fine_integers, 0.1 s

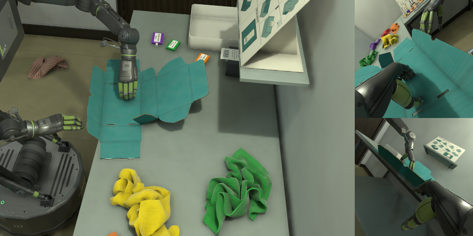R 311 -159 791, 48 27 -84, 73 41 55, 92, tips 15 -8 124, 21 96 127, 4 101 125, -13 101 122, -27 100 105. L 494 57 817, 0 0 -100, -5 100 0, 59, tips 16 -11 124, 21 -86 125, 4 -85 125, -12 -86 122, -27 -88 109. Base. Camera 746 -1184 2028, -2 68 -74, 100 7 4
31054,-15937,79098,13959,23851,7167,9165,1494,-779,12430,2054,9642,12692,395,10129,12507,-1275,10056,12183,-2743,9988,10469,49419,5694,81685,-764,31380,-56,5947,1592,-1072,12394,2088,-8586,12509,368,-8452,12466,-1245,-8608,12171,-2720,-8830,10881,0,0,0

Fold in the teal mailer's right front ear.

32686,-18984,78728,14244,23857,6865,9160,1499,-781,12477,2069,10069,12532,393,10089,12512,-1220,10115,12145,-2773,10133,10389,49096,5909,80288,-706,31459,-55,6124,1521,-984,12398,2132,-8615,12522,400,-8455,12572,-1243,-8627,12172,-2712,-8836,10878,-6,6,2
